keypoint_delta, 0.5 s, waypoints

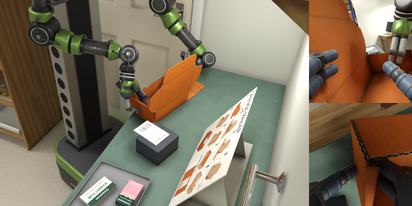R -44 870 1046, 38 92 -8, 62 -18 76, 3, tips 0 -11 143, 12 9 145, -12 9 145. L 110 791 1166, -41 -15 -90, -88 32 35, 64, tips 0 41 146, 12 -40 147, -12 -40 147. Base. Camera 908, 1 62 78, 100 -2 0

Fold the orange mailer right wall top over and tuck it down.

R500502500502499504497501497t500516493i500488495m500485494 L477484477460550507536429498t500533499i500467499m500465499 B500500500
